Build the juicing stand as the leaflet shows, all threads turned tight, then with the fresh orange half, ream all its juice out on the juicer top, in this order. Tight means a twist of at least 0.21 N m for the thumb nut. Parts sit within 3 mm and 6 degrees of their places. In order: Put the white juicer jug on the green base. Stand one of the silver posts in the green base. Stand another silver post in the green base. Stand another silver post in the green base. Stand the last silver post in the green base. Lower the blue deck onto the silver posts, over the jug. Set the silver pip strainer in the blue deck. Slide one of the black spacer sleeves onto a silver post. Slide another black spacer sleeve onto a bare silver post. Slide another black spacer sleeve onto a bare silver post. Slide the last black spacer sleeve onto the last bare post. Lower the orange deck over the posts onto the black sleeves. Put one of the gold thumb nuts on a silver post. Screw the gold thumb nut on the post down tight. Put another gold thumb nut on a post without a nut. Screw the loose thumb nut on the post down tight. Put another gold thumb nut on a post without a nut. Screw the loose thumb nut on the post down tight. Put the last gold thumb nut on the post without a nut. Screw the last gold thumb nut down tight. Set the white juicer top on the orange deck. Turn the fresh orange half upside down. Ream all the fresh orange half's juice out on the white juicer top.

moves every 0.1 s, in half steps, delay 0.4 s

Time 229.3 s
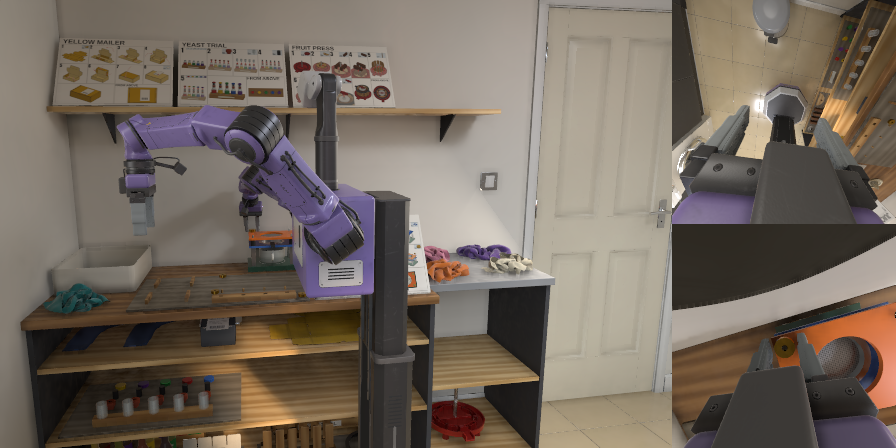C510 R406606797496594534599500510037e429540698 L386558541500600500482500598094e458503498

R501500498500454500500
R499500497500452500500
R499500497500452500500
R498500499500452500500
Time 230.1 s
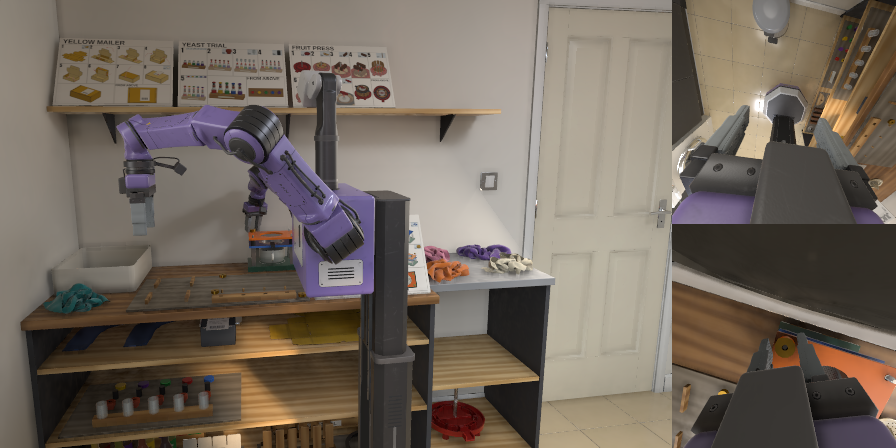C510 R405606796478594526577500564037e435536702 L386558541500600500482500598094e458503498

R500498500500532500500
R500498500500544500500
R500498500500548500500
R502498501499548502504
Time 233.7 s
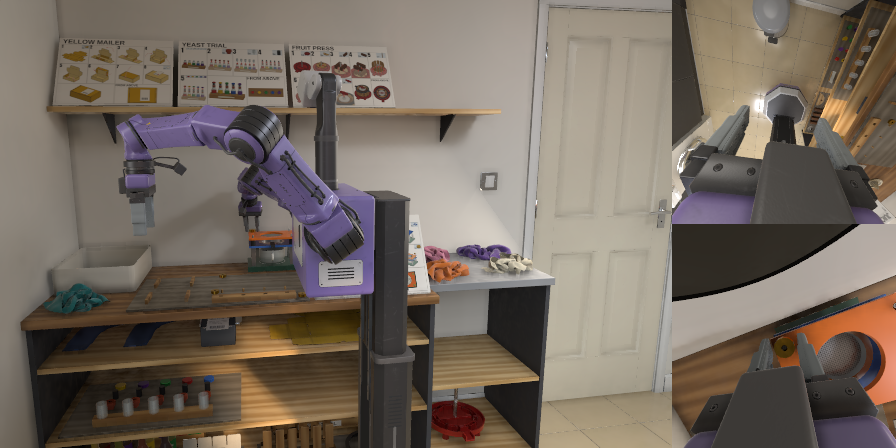C510 R406606797499594534600500503037e428541698 L386558541500600500482500598094e458503498

R500500500500452500500
R501500498500452500500
R499500497500452500500e520500515
R499500497500454500500
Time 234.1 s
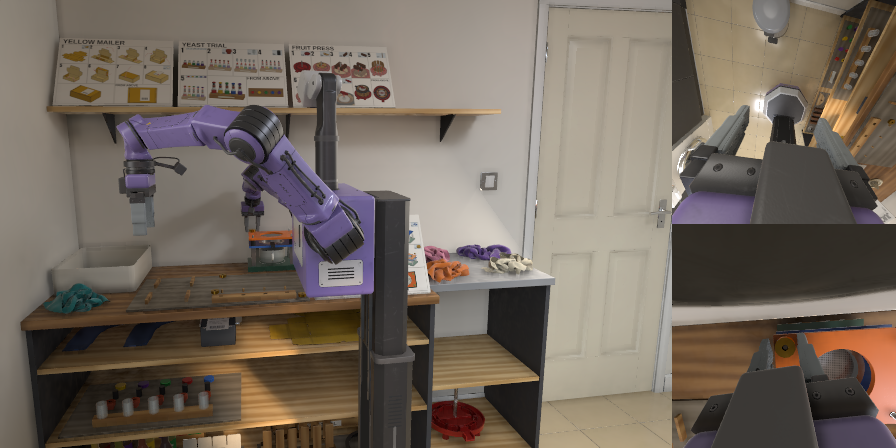C510 R405606797489594532595500531037e431538699 L386558541500600500482500598094e458503498

R498500499500454500500
R498498499500456500500
R501500498500468500500
R500500500500486500479
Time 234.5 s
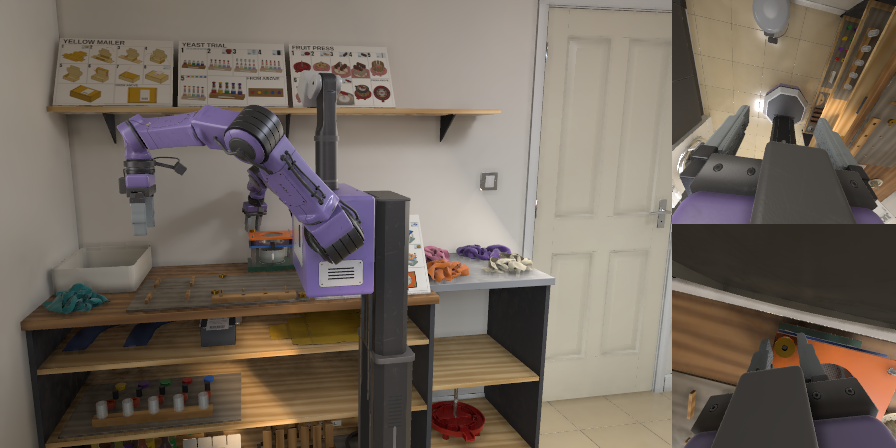C510 R405606797480594528581500558037e435536701 L386558541500600500482500598094e458503498

R500500500500510500500
R500498500500526500500
R500498500500536500500
R500498500500540500500
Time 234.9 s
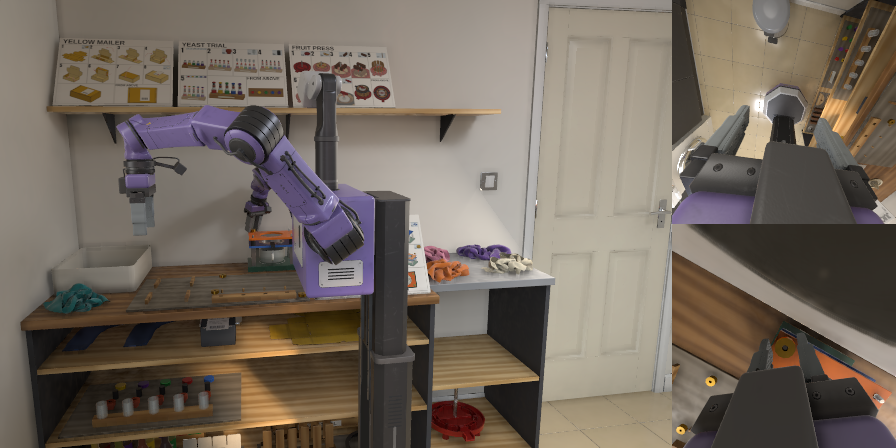C510 R405606797474594522565500576037e439537705 L386558541500600500482500598094e458503498

R500498500500540500500
R500498500500538500500
R500498500500526500500
hold
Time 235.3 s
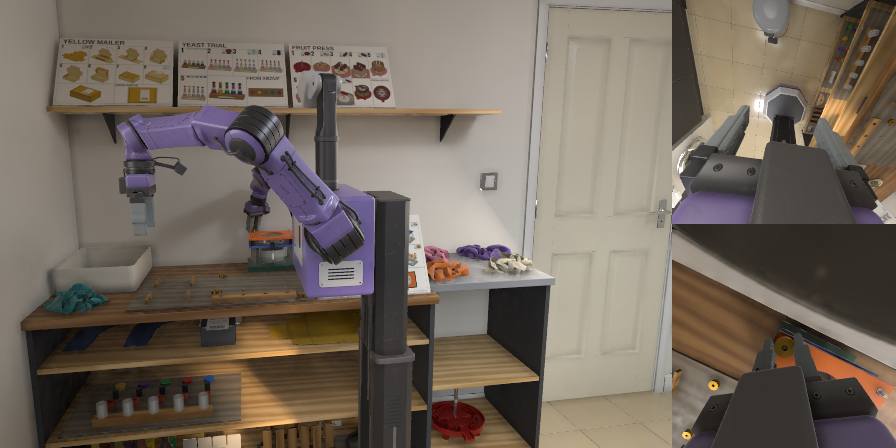C510 R405606797476594524571500570028e437537703 L386558541500600500482500598094e458503498

hold
hold
R500498500502514501500
R500498500502528501500
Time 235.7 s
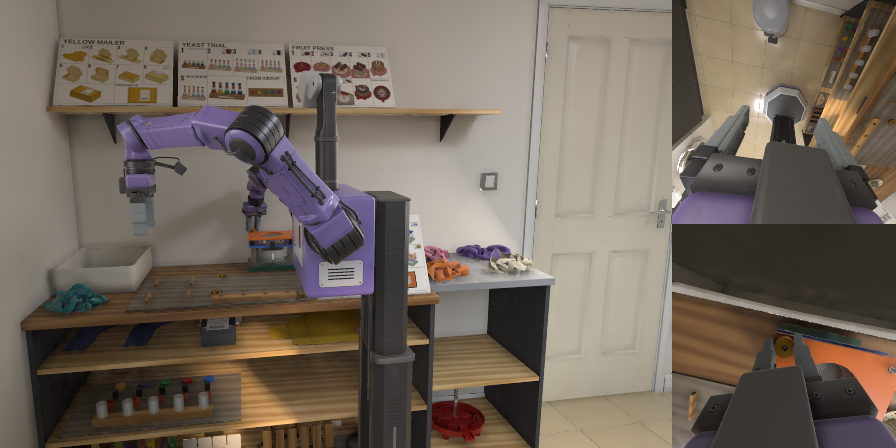C510 R405606797482594529585500552028e434537701 L386558541500600500482500598094e458503498

R502498501500538500500
R502498501500538500500
R502498501500538500500
R502498501502536501500
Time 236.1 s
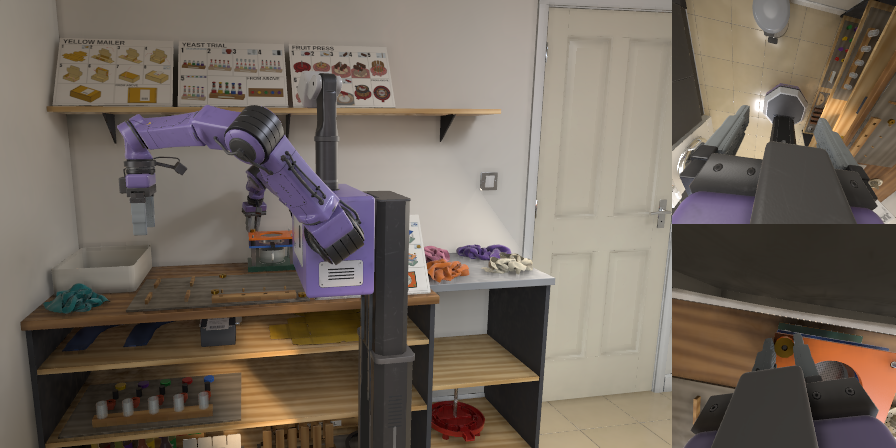C510 R406606797484594530588500547028e433537700 L386558541500600500482500598094e458503498

R500498500502526501500
hold
hold
R501498498500502500500
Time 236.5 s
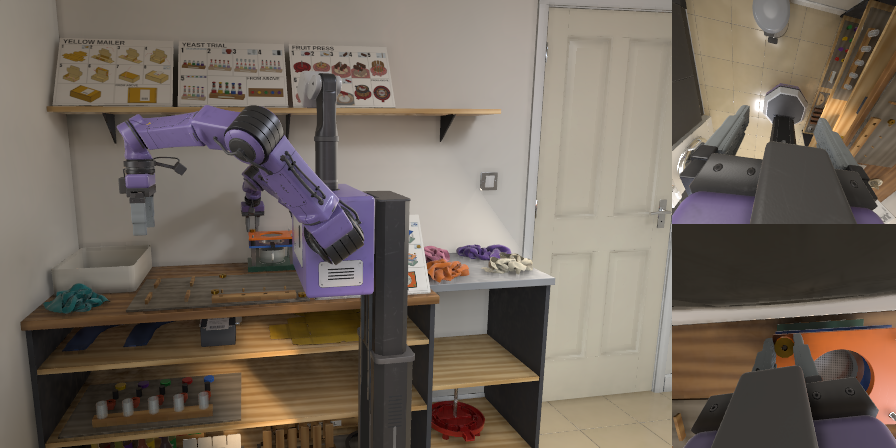C510 R406606797491594533597500526028e431538699 L386558541500600500482500598094e458503498

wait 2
R501498498500512500500
R501498498500522500500
R503498499500532500500
R502498501500532500500
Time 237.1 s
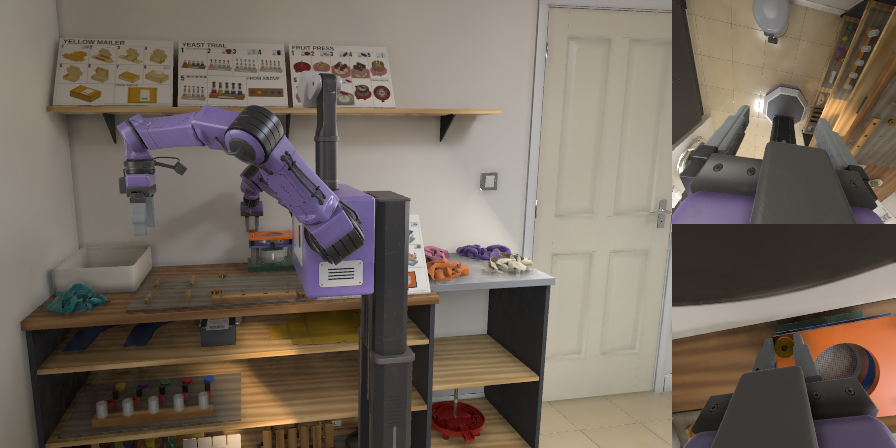C510 R406606797494594534599500517027e429539698 L386558541500600500482500598094e458503498

R502498501500534500500
R503498499500530500500
R501498498500522500500
hold
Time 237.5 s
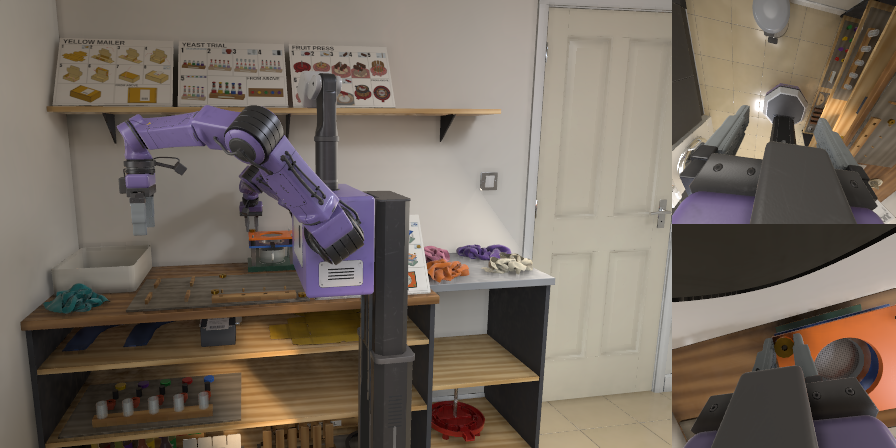C510 R406606797497594534600500509027e429540698 L386558541500600500482500598094e458503498

hold
hold
hold
R501498498500514500500
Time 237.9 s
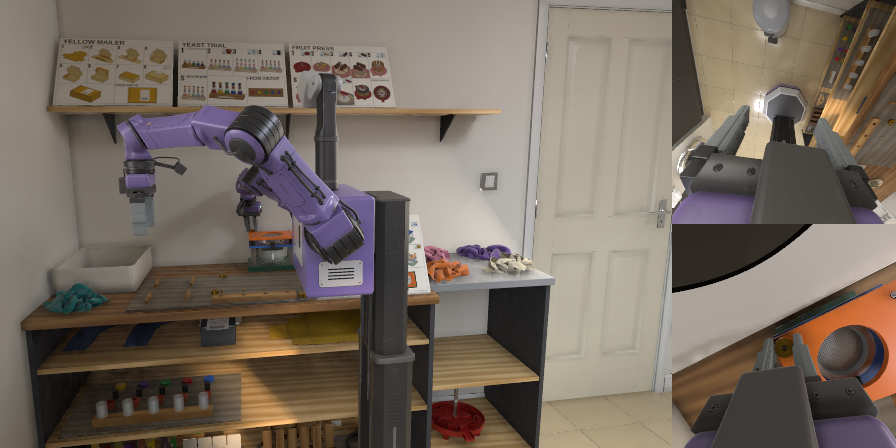C510 R406606797504594534599500488026e428543698 L386558541500600500482500598094e458503498

R503498499500528500500
R503498499500538500500
R503498499500540500500
R503498499501528498500
hold
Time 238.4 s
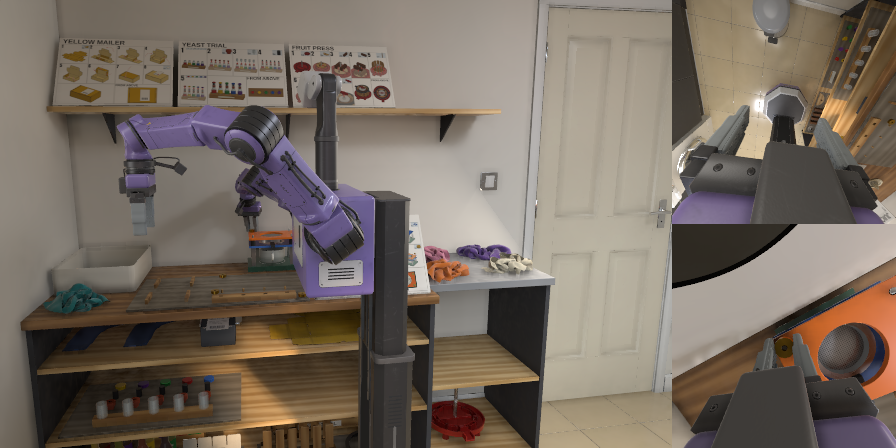C510 R406606797505594534599500485026e429543699 L386558541500600500482500598094e458503498

R501498498502506501500
hold
hold
R501498498500502500500
